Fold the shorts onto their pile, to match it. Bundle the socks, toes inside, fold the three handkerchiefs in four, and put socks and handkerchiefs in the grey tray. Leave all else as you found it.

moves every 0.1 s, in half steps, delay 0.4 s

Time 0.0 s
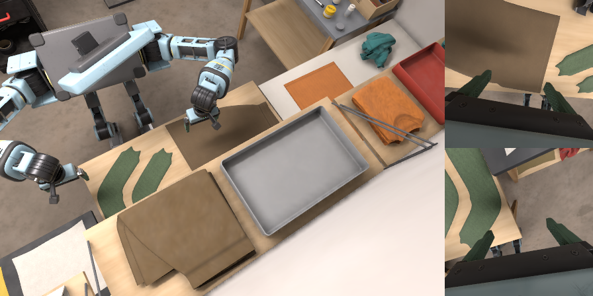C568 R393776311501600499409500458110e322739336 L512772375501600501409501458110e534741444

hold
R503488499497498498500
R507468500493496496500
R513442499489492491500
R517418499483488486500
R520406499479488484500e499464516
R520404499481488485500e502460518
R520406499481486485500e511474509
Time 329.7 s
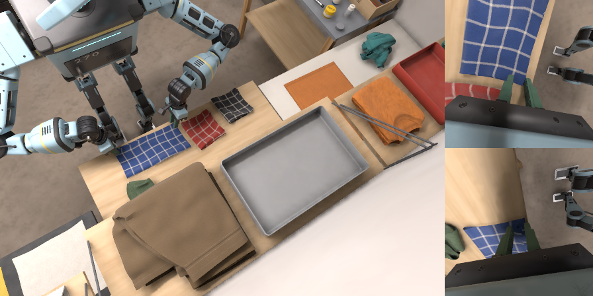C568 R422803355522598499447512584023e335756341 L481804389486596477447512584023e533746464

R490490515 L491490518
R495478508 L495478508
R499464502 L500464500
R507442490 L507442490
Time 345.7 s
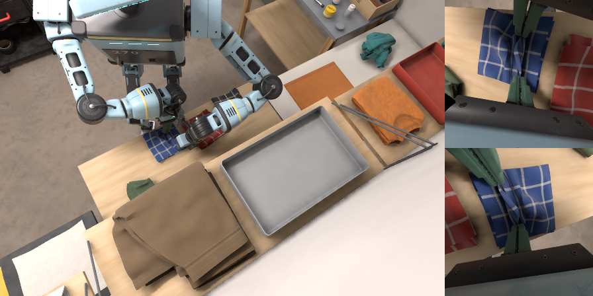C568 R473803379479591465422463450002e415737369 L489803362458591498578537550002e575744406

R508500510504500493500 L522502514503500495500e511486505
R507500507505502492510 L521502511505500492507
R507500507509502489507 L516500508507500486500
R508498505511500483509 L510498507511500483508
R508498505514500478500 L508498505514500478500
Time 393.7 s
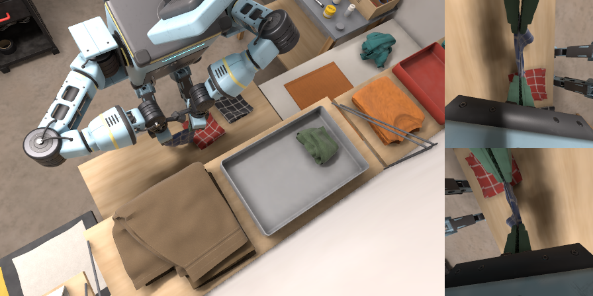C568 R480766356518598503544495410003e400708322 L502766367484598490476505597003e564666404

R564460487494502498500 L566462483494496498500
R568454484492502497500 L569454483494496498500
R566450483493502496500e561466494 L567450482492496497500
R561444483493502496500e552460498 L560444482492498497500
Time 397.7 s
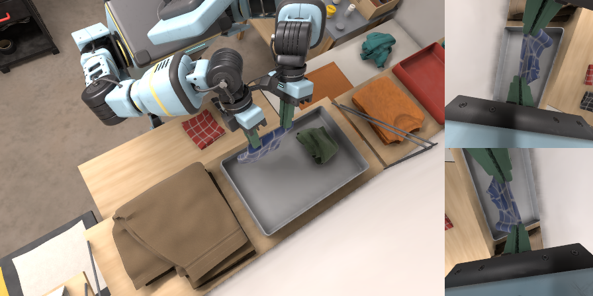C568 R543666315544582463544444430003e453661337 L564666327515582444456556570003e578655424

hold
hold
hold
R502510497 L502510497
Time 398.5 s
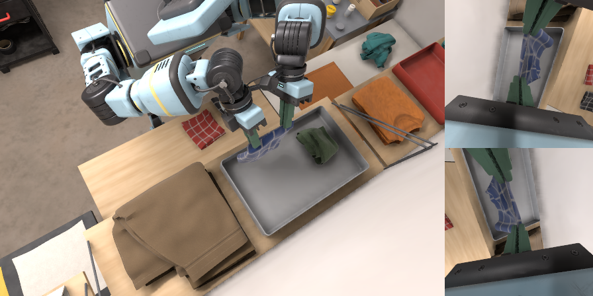C568 R543666315544581463544444430003e453661337 L564666327515582444456556570003e578655424

R514540475503500502500 L514540475503500502500
R516536475503500502500 L516538475503500502500
R518536473503500502500 L518536473503500502500
R519536472503500502500 L519534472
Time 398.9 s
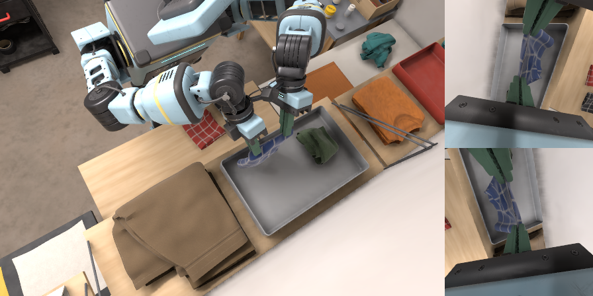C568 R545673311543583464545445429003e453665335 L566673324514583445455554571003e580658422

R519534472 L517534470502500501500
R518534469e519510500 L518534469
R518534469502500501500 L518534469502500501500
R519532472 L519534472
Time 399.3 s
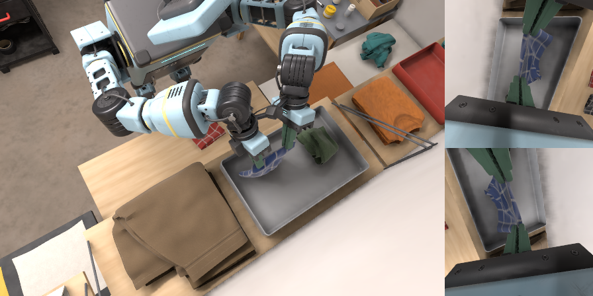C568 R549682305542584466546448428003e457670334 L569682318512584448454552573003e580662418

R518534473502500501500 L519534472502498501500
R518536473 L518536473
R516536472502500501500 L516536472502500501500
R516538475503500502500 L515538474503500502500
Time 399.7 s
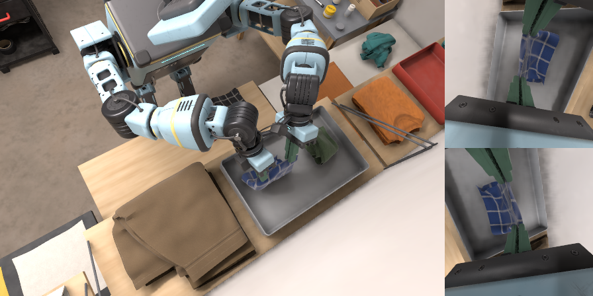C568 R553689299541585468546450427003e461673334 L573689312511585449454550573003e579667412

R515540477503500502500 L515540477503500502500
R513542480 L513542480
R510540480502500501500 L512542482502500501500
R509534487 L507534486
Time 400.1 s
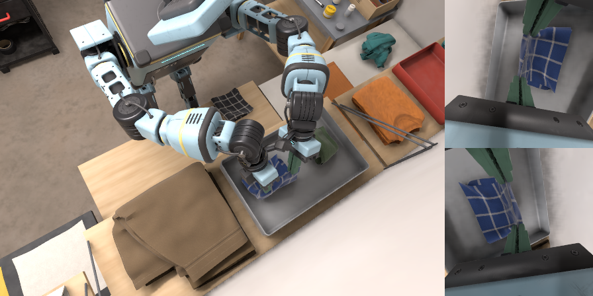C568 R557697293540586469547452426003e467678335 L577697306511586450453548574003e576672407

R505526492502500501500 L505526492502500501500
R502514497 L502512497
L500504500
hold
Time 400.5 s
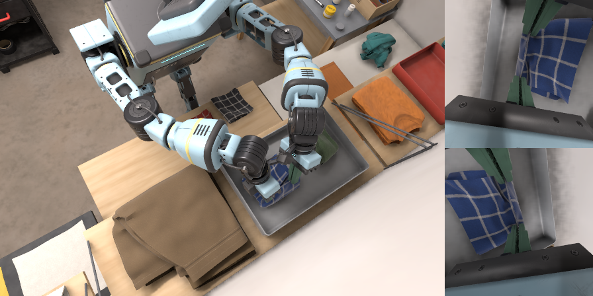C568 R560706288539587471547454425003e472683336 L580706301510587452453546575003e574678402

hold
R498488503 L499488502
R496472507498500499500 L497472505498500499500
R492454512497500498500 L491454513497500498500
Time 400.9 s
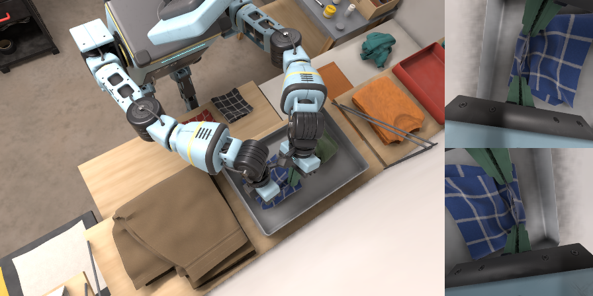C568 R560709288539588472548455425003e473684337 L580709301509588453453546575003e573680401

R489446517497500498500 L490444520497500498500
R487440523497500498500e479464503 L487442523497500498500
R484446525497500498500 L484446525497500498500
R481448528497500498500 L481448528
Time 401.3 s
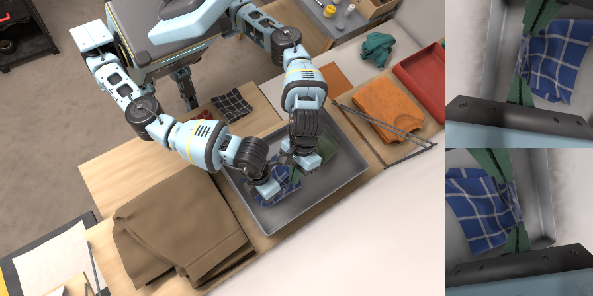C568 R559705288539587471547454425003e473683337 L580705301510587452453547575003e573679402

R479450532 L479450532498500499500
R477452535498500499500 L477452535497500498500
R478456538497500498500 L478456538
R477458540497500498500 L477458540498500499500
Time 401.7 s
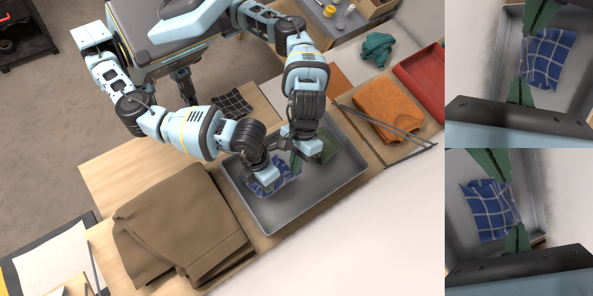C568 R556692294541586468546451426003e468676336 L577692307511586450454549574003e575672406

R474462540498500499500 L475460541497500498500
R473464542498500499500 L474464543497500498500e513468539
R474466543497500498500 L474466543497500498500
R479474536 L477474535
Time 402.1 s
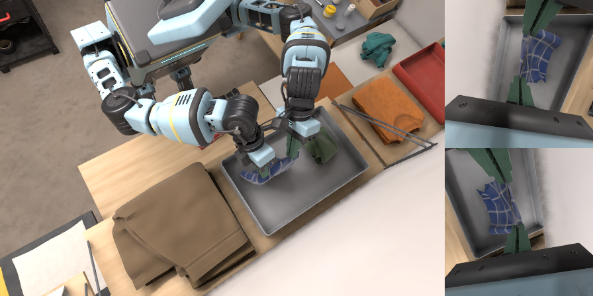C568 R551682302542584466546448428003e462671335 L572682314512584448454551572003e577665413

R484486525 L484486525
R492494512500500500500 L492492512500500500500
L498498503
hold
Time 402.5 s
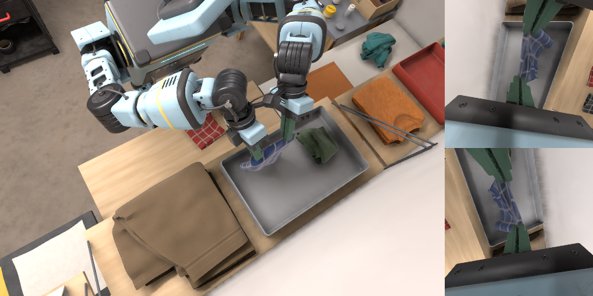C568 R545674311543583464545446429003e455667335 L566674324514583445455554571003e580659421

hold
hold
hold
hold
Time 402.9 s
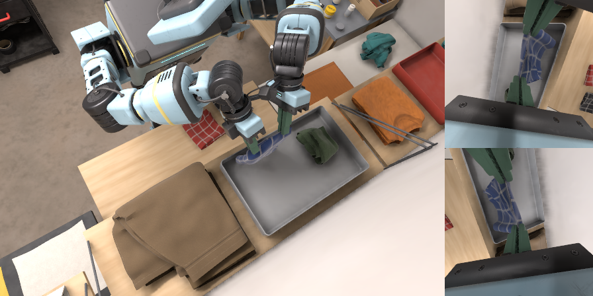C568 R544673313543583464544446429003e453666334 L564673326514583445455555571003e581657423

hold
hold
hold
hold
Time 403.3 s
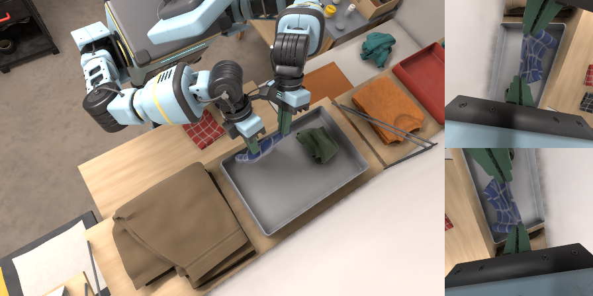C568 R544673313543583464545446429003e453666334 L564673326514583445455554571003e581657423

hold
hold
hold
hold
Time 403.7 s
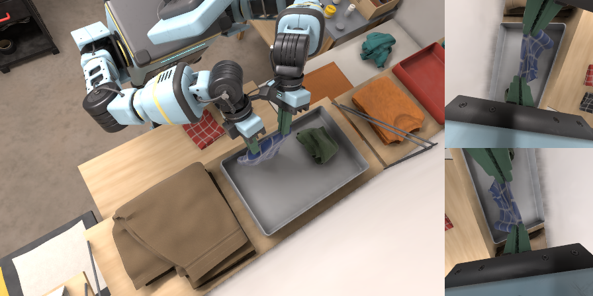C568 R544673313543583464545446429003e453666334 L564673326514583445455554571003e581657423

hold
hold
hold
hold
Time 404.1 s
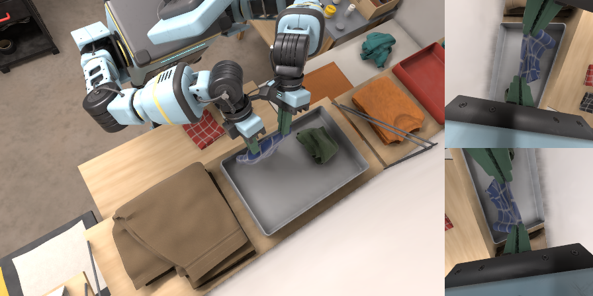C568 R544673313543583464545446429003e453666334 L564673326514583445455554571003e581657423

hold
hold
hold
hold
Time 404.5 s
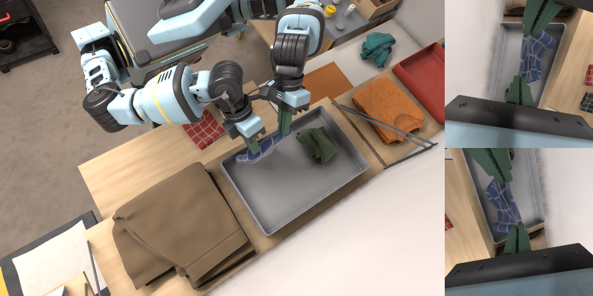C568 R544673313543583464545446429003e453666334 L564673326514583445455554571003e581657423

hold
hold
hold
hold
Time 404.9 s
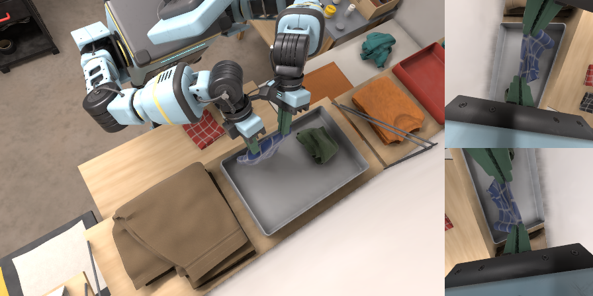C568 R544673313543583464545446429003e453666334 L564673326514583445455554571003e581657423

hold
hold
hold
hold
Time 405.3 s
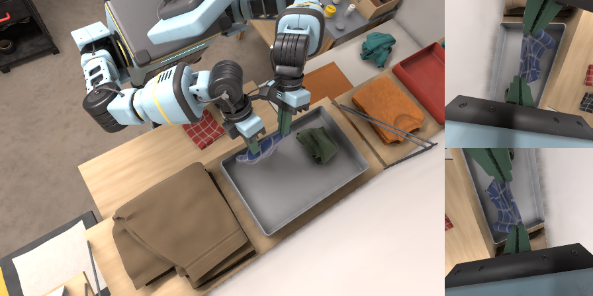C568 R544673313543583464545446429003e453666334 L564673326514583445455554571003e581657423

hold
hold
hold
hold
